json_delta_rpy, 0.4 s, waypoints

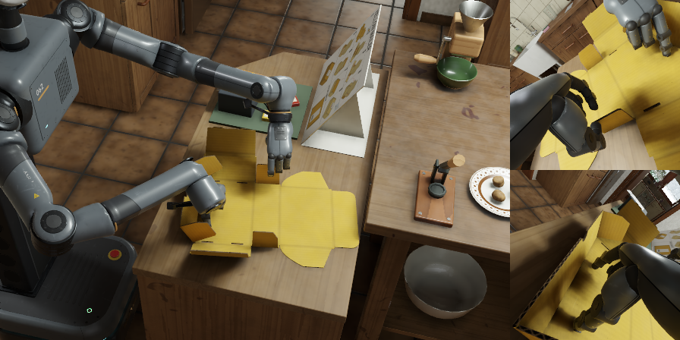R 554 -80 818, 8 3 -100, -16 99 2, 59, tips 17 -5 123, 28 97 126, 6 44 73, -13 40 66. L 690 84 865, 1 -1 -100, -28 96 -2, 9, tips 17 -28 108, 25 -64 109, 6 -44 75, -13 -40 66. Base. Camera 861 -1195 2179, -12 69 -72, 98 21 4

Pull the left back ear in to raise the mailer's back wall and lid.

{"right": {"position": {"x": -1.0, "y": 0.0, "z": -12.2}, "rotation": {"roll": -1.6, "pitch": 0.0, "yaw": 0.0}, "grip": 0.62, "thumb": {"thumb_x": 0.1, "thumb_y": -0.1, "thumb_z": 0.0}, "index": {"index_x": 0.1, "index_y": 1.5, "index_z": -0.1}, "middle": {"middle_x": 0.0, "middle_y": 0.0, "middle_z": 0.1}, "ring": {"ring_x": -0.1, "ring_y": 0.0, "ring_z": -0.4}}, "left": {"position": {"x": 0.7, "y": 0.7, "z": -19.9}, "rotation": {"roll": -0.2, "pitch": 0.2, "yaw": 0.0}, "grip": 0.02, "thumb": {"thumb_x": -0.4, "thumb_y": -4.1, "thumb_z": 0.0}, "index": {"index_x": -1.3, "index_y": 8.2, "index_z": 0.0}, "middle": {"middle_x": 0.0, "middle_y": 0.0, "middle_z": -0.6}, "ring": {"ring_x": 0.0, "ring_y": 0.0, "ring_z": 0.1}}}
